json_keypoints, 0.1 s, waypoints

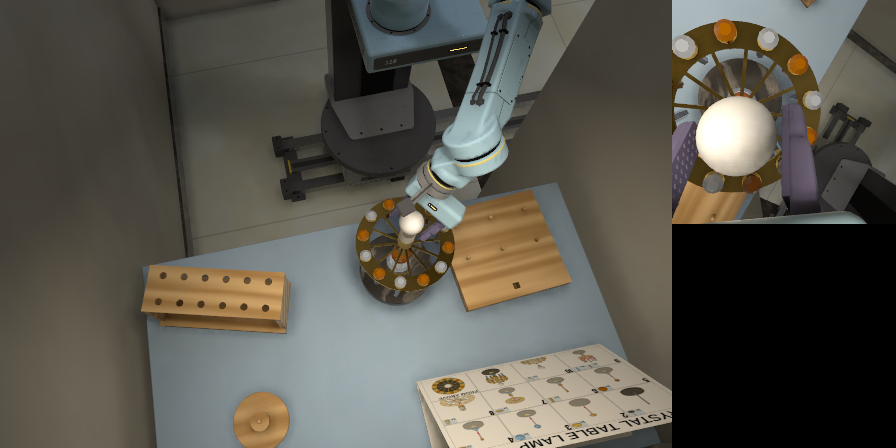R 684 -179 1091, 13 -56 -82, -71 -63 32, 56. Base. Camera 996 -347 1947, -35 6 -94, 21 98 -2
{"arm": {"points": [667.7, -111.3, 1188.8, 710.6, -154.9, 1078.8, 657.0, -202.7, 1102.9]}, "base": [0.0, 0.0, 0.000]}

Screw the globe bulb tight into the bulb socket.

{"arm": {"points": [675.0, -142.9, 1197.7, 710.5, -156.2, 1077.7, 658.2, -209.2, 1092.1]}, "base": [0.0, -0.5, 0.000]}
